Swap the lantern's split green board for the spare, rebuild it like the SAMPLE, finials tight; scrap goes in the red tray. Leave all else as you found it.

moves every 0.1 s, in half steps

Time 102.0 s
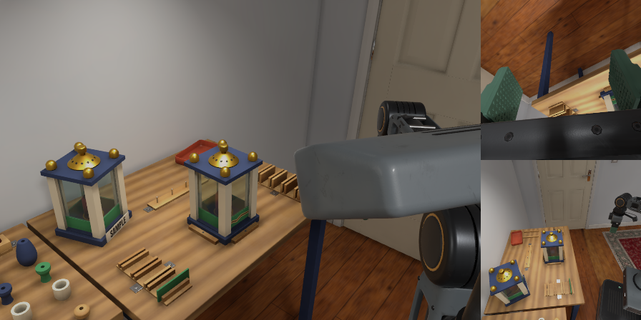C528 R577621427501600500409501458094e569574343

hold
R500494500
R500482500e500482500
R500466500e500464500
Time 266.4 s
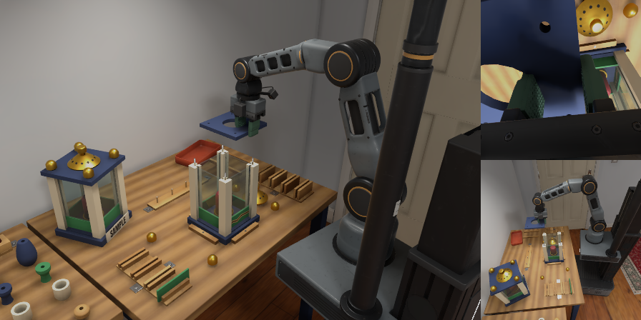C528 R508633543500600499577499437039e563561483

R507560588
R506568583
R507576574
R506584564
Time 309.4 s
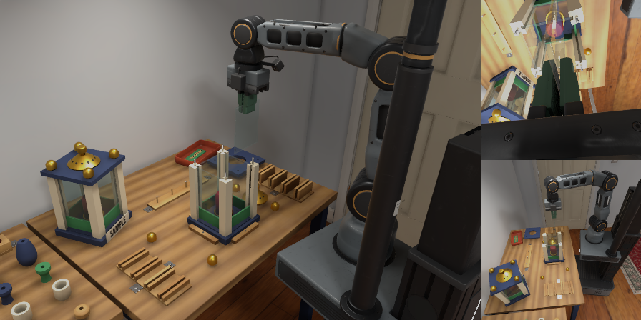C528 R507598501500600500577500436004e581554462

R478510453
R477516440500498500500
R481520440
R494524453
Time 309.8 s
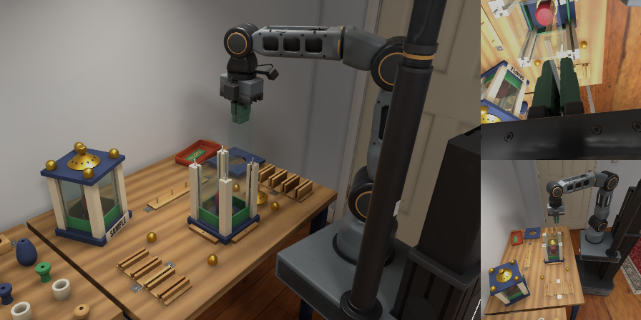C528 R502601490500600500577500437005e582554461

R505528470
R508526488
R505522496
R500518500
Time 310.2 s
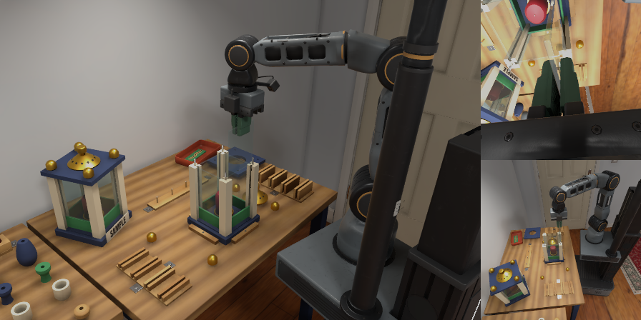C528 R503607486500600500577500437005e584554460

R500514500
hold
hold
hold
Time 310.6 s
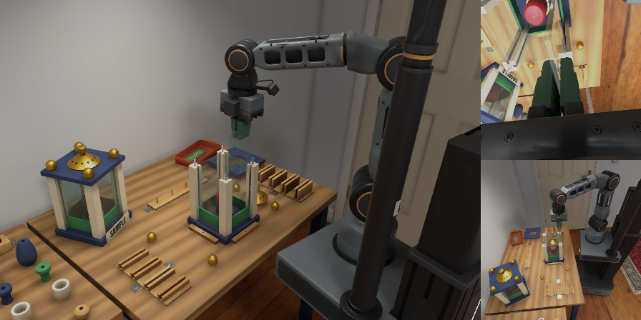C528 R503609486500600500577500437005e584554460

R500524500
R500548500
R500560500
R500558500
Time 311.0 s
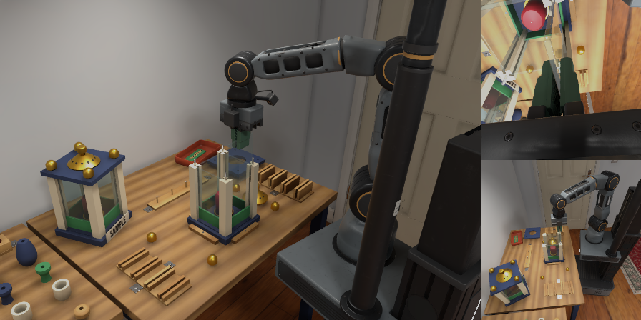C528 R503617486500600500577500437005e583554461

R500558500
R500558500
R502558501
R502556501502502501500
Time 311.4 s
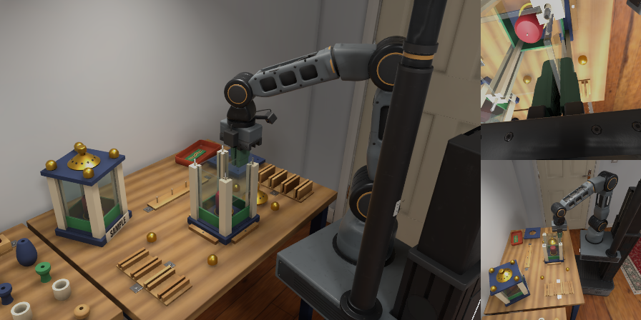C528 R503630486500600500577500437005e580554462

R500550500
R500542500
R500530500
R502520501
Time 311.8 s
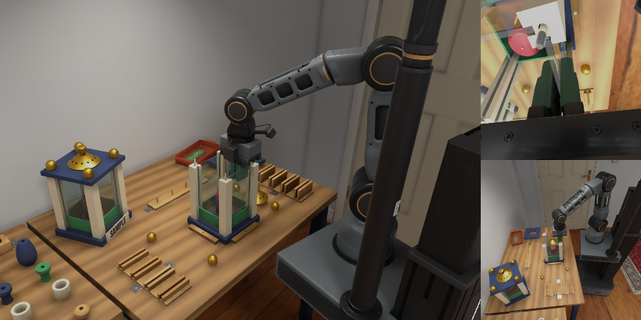C528 R503639486500600500577500436005e577555462

hold
R500502500
hold
hold
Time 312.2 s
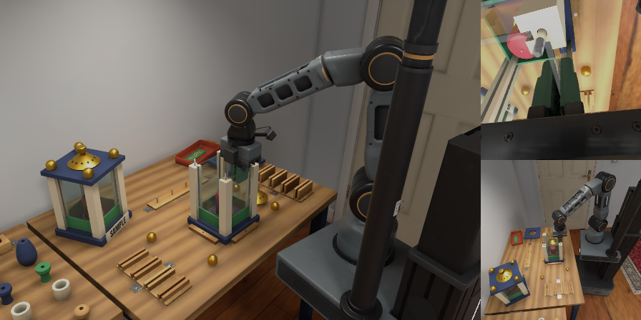C528 R503640486500600500577501436005e576555463

R500502500
R500504500
hold
hold
R500504500498500499490
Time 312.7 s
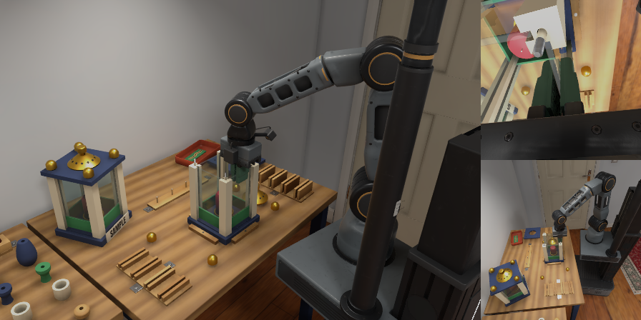C528 R503640486500600500577501436005e576555463

R500502500498500499517
hold
hold
hold
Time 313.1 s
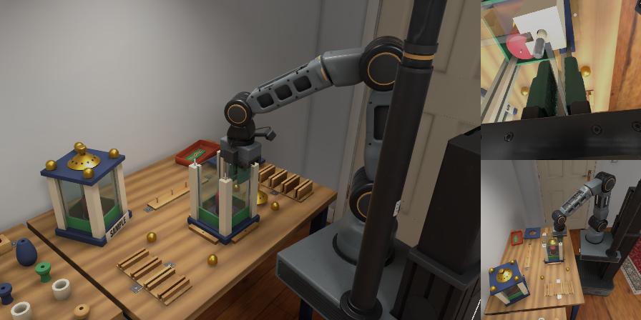C528 R503641486500600500577500436017e576555463

hold
hold
R500494500
R500466500
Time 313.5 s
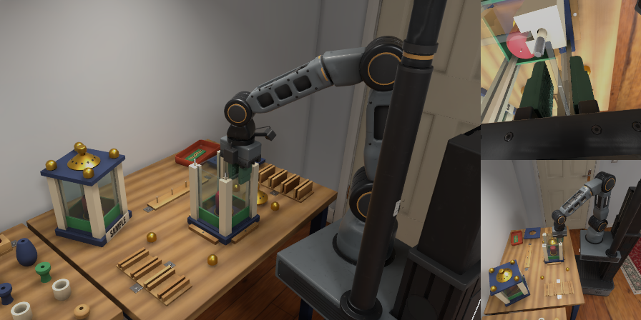C528 R503640486500600500577500436022e576555463

R505434503
R522422517
R540428531
R547448538
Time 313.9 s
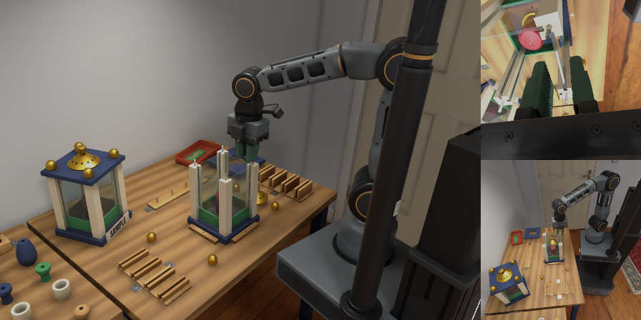C528 R508624490500600500577500436022e584554460

R543468533
R527486520
hold
hold
